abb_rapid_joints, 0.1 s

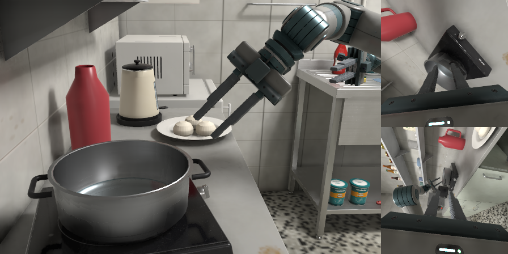R joints 59 53 -54 121 -54 34 -134, 538 -47 1082, 10 99 -10, -1 -10 -99, 28. L joints 106 -21 88 125 114 66 -4, 542 581 1062, 47 52 -72, -77 -15 -62, 40. Torso joints 625. Camera 95 1126 1287, 64 -70 -31, -74 -67 1
T_ROB_R: MoveAbsJ [59.2,52.7,-53.9,120.6,-54.0,33.7,-134.2], vmax, fine, tool0;
T_ROB_R: g_MoveTo 27.7;
T_ROB_L: MoveAbsJ [105.5,-21.1,87.9,125.1,113.6,65.7,-4.1], vmax, fine, tool0;
T_ROB_L: g_MoveTo 40.1;
Set_torso [624.9];

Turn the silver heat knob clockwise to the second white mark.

T_ROB_R: MoveAbsJ [59.1,52.7,-53.9,120.5,-54.1,33.7,-134.3], vmax, fine, tool0;
T_ROB_L: MoveAbsJ [100.7,-23.4,84.4,126.9,115.4,67.0,-5.6], vmax, fine, tool0;
